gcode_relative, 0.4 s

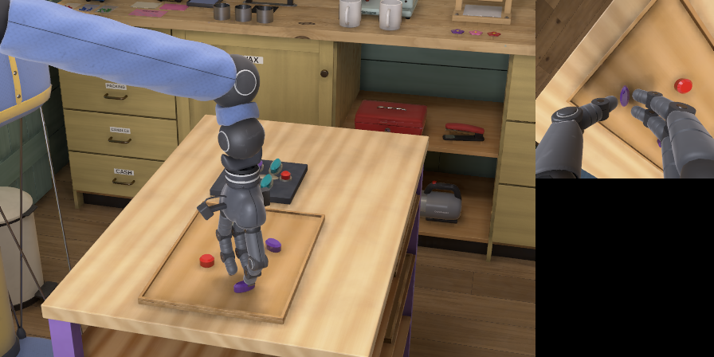R 861 -76 54, -1 1 -100, -85 52 1, 22, tips 0 -23 176, 15 22 178, -15 22 178. Base. Camera 1638 -1206 930, -48 75 -45, 84 54 -1

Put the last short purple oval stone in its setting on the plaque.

G91 G1 X0.2 Y0.4 Z-18.7 A0.0 B0.0 C-0.5 S23.1
